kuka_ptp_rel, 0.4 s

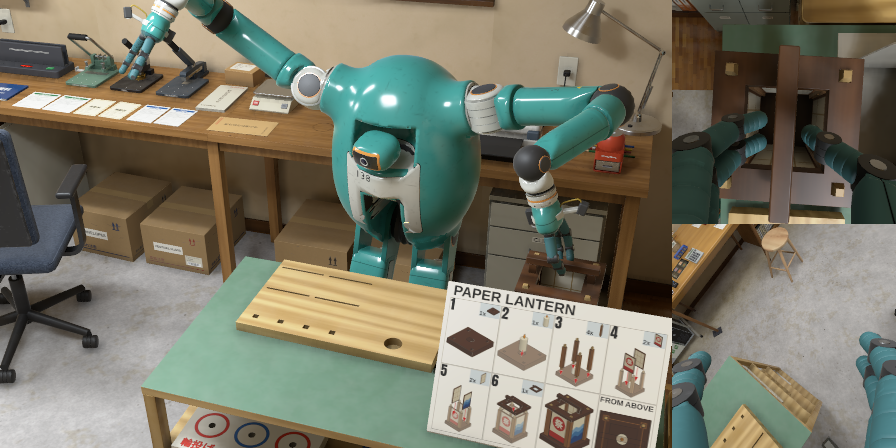R joints 40 120 2 97 -82 87 -25, 405 -522 525, 59 -29 -75, -68 -68 -28, 126, tips 0 -75 146, 12 74 147, -12 74 147. L joints 96 97 -88 104 -91 95 29, 394 505 240, -5 34 -94, 100 5 -3, 30, tips 0 24 145, 12 -23 146, -12 -23 147. Torso joints 483. Base. Camera 1924 715 1221, -78 -37 -51, -41 91 -3

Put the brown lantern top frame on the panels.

R: PTP_REL {A1 0.21, A2 -0.08, A3 -0.15, A4 0.02, A5 -0.06, A6 0.07, A7 -0.01}
L: PTP_REL {A1 1.43, A2 0.25, A3 1.25, A4 -0.57, A5 0.80, A6 2.50, A7 -0.85}
L: GRIP(31.4)
